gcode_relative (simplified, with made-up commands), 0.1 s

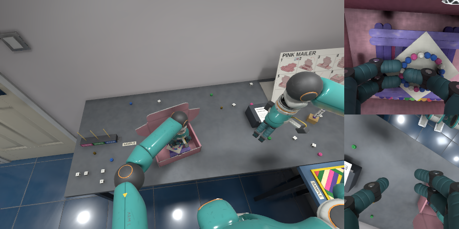R 329 -287 296, 1 0 -100, -33 95 0, 36, tips 0 -27 146, 12 26 146, -12 26 146. L 517 -31 22, -1 0 -100, 0 100 0, 1, tips 0 11 130, 12 -8 131, -12 -8 131. Base. Camera 166 102 848, 54 -16 -83, -35 -93 -5

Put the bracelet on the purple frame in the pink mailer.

T1 G91 G1 X0.0 Y0.0 Z0.0 A0.0 B0.0 C0.0 S35.3
T2 G91 G1 X0.1 Y0.1 Z-0.6 A0.0 B0.0 C0.0 S4.3
T2 M100 (thumb) 0.0 1.2 0.1
T2 M100 (index) 0.0 -1.0 0.2
T2 M100 (middle) 0.0 -1.0 0.0
